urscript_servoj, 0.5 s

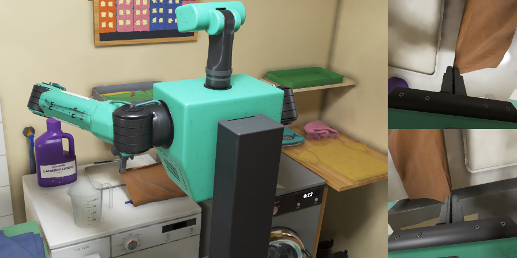R joints 61 35 -79 100 60 -85 -27, 580 -143 119, 11 0 -99, 99 0 11, 2. L joints 89 24 -117 95 78 -61 -14, 588 85 117, 12 0 -99, -99 2 -12, 2. Torso joints 803. Base. Camera -1005 691 991, 80 -47 -38, -49 -87 5
servoj([1.0646, 0.6121, -1.3812, 1.7402, 1.0495, -1.4751, -0.4625]) # right
rq_move(250) # right
servoj([1.5470, 0.4137, -2.0343, 1.6658, 1.3625, -1.0709, -0.2527]) # left
rq_move(250) # left
set_torso([0.803])
set_base([0.000, 0.000, 0.0000])

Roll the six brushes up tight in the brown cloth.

servoj([1.0476, 0.5938, -1.3890, 1.6880, 1.0327, -1.4441, -0.4869]) # right
rq_move(243) # right
servoj([1.5149, 0.3986, -2.0367, 1.6129, 1.3543, -1.0522, -0.2781]) # left
rq_move(244) # left
